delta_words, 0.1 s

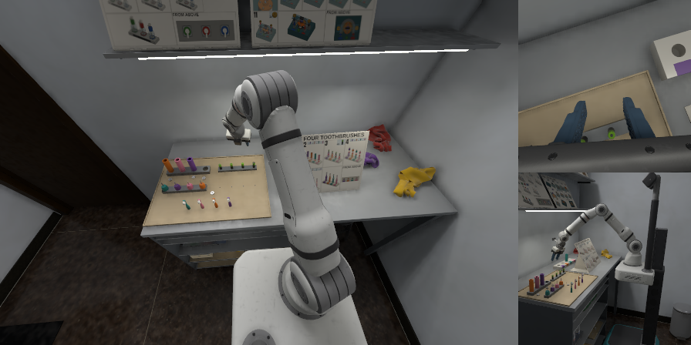R -88 606 697, 7 90 43, 99 0 -16, 46. Base. Camera 759, 0 77 63, 100 0 0

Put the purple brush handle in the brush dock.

R left 51 down 1 near 14 ccw 7 B500500500
